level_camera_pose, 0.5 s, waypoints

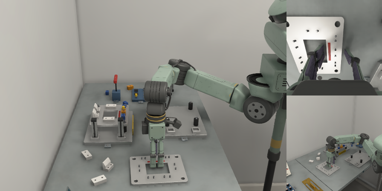R 38 649 945, 0 100 0, -7 0 100, 61. Base. Camera 669, 0 40 92, 100 1 0
R509662486500600500493500600061 B500500500

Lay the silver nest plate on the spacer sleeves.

R509662486500600500493500600017
